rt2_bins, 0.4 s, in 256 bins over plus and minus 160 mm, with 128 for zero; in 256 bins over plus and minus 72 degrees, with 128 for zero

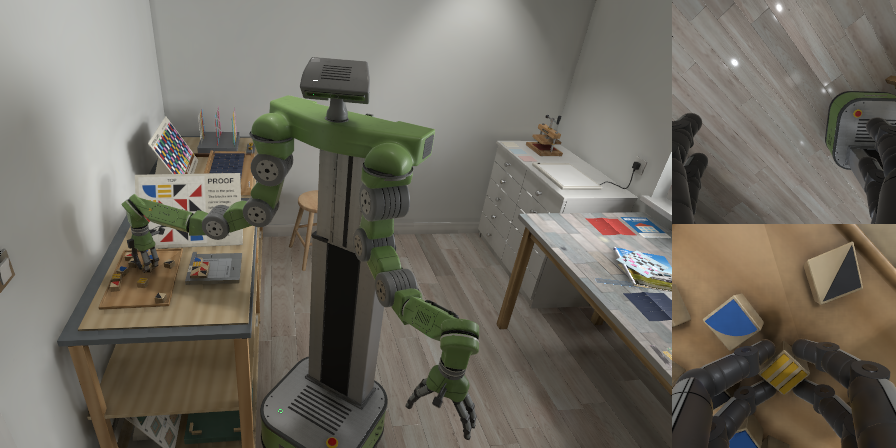R 274 -659 34, 0 0 -100, 14 99 0, 12, tips 18 -14 147, 18 14 147, -18 14 147, -18 -14 147. L 346 531 141, 0 0 -100, 0 -100 0, 126, tips 18 74 147, 18 -74 147, -18 -74 147, -18 74 147. Base. Camera 1140 673 1094, -74 -44 -50, -53 84 5

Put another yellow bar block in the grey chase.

0 128 128 128 128 128 128 255 128 135 125 128 119 124 128 119 124 128 137 124 128 128 128 128 128 128 0 128 128 128 128 128 128 128 128 128 128 128 128 128 128 128
